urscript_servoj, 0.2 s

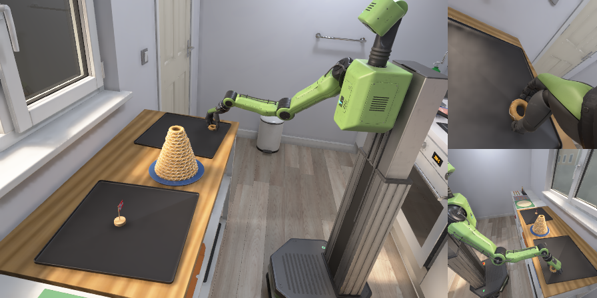R joints 33 27 61 -66 39, 621 -461 19, 2 0 -100, 67 -75 1, 51, tips 15 12 125, 21 79 126, 4 78 126, -13 79 122. Torso joints 740. Base. Camera 608 1092 758, -3 -87 -49, -100 0 7
servoj([0.5801, 0.4633, 1.0690, -1.1563, 0.6880])
rq_move(118)
set_thumb([0.015, 0.012, 0.125])
set_index([0.021, 0.079, 0.126])
set_middle([0.004, 0.078, 0.126])
set_ring([-0.013, 0.079, 0.122])
set_torso([0.740])
set_base([0.000, 0.000, 0.0000])

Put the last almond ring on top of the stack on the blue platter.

servoj([0.5799, 0.4644, 1.0645, -1.1507, 0.6884])
rq_move(145)
set_thumb([0.015, 0.016, 0.125])
set_index([0.021, 0.075, 0.126])
set_middle([0.004, 0.076, 0.126])
set_ring([-0.013, 0.074, 0.122])
set_base([0.000, 0.000, -0.0005])
